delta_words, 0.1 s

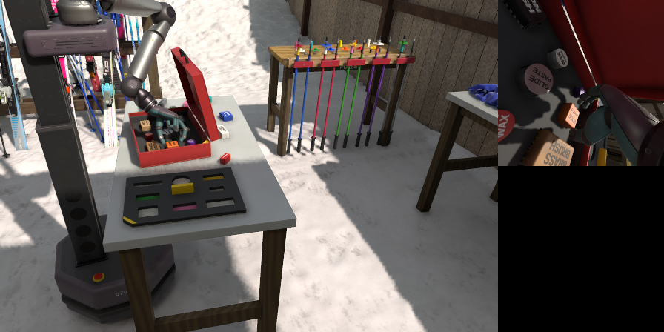R -272 634 1204, 18 87 -46, 94 -1 35, 50, tips 15 14 124, 24 79 125, 6 79 125, -10 42 59, -22 40 54. Base. Camera 1471, 1 52 85, 100 -3 0

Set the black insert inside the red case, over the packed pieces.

R right 4 up 25 near 24 tipaway 1 cw 10 tipleft 2 close 1t500500500i500500500m500500500r500499504l501499504 B500500500
